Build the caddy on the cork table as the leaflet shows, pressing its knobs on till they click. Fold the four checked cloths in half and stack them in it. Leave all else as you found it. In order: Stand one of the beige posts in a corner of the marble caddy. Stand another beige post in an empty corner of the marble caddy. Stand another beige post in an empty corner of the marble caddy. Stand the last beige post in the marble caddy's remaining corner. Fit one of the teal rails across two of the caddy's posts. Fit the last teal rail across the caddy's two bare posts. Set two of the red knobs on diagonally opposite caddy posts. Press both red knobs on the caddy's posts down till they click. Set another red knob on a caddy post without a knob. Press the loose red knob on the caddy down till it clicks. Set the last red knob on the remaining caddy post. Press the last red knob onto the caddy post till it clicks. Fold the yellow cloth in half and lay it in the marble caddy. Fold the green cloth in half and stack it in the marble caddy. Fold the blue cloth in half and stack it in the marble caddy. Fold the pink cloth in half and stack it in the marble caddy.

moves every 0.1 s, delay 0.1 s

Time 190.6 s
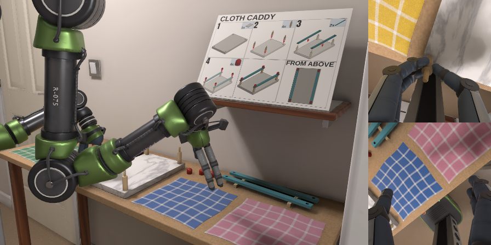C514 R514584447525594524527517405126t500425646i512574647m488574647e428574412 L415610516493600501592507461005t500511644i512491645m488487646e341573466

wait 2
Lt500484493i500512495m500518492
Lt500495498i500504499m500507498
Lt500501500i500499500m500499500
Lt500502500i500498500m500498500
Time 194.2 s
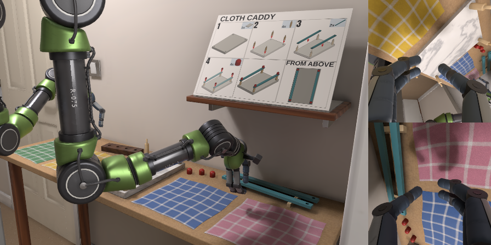C514 R546609473529593523447536423027t500478644i512522646m488522646e441575412 L411581550540589480591462513030t500524645i512477647m488477647e354575483

R522510524500506500500i500502501m500502501 L495486536485487493500
R519508520499505500500 L496487533487487493500
R516507518499505500500 L496488530488489494500
R514506515499504500500 L497490525490490495500
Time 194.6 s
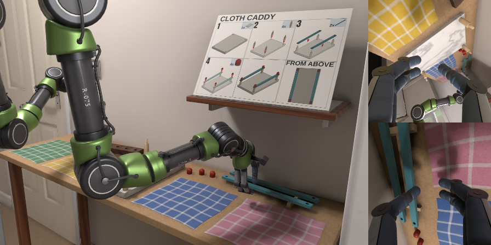C514 R554613481530593520441535427032t500475645i512524647m488524647e450574417 L410577562551581471585459533030t500524645i512477647m488477647e355573494

R512505513500503500500 L497491521491492495500
R508503508 L498494514
hold
hold
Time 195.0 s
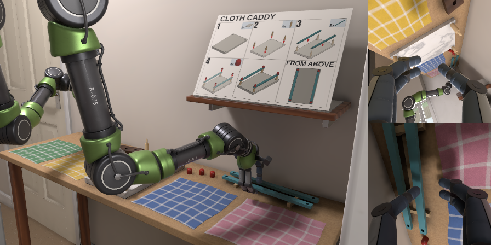C514 R558615486531593518438534429032t500475645i512524647m488524647e455574420 L410574569558575468579458546030t500524645i512477647m488477647e355572500

hold
hold
hold
hold
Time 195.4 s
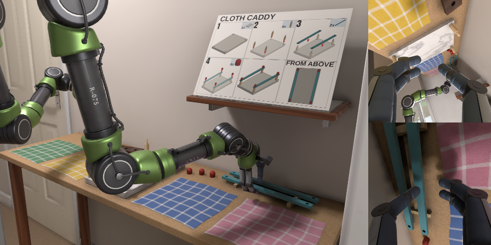C514 R559615486531593518438534429032t500475645i512524647m488524647e456574420 L410573570559574468578458546030t500524645i512477647m488477647e355572500

R499499499
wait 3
R502501501499501501500
R505502504498501502500
R508502507496500503500
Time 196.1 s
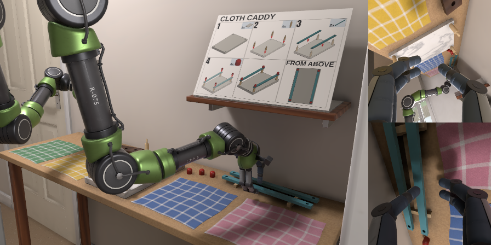C514 R559615486530594518438534429032t500475645i512524647m488524647e456574420 L410573570559574468578458546030t500524645i512477647m488477647e355572500

R510502509496500504500
R511503510495500505500
R511503510495500505500
R510504509495500505500
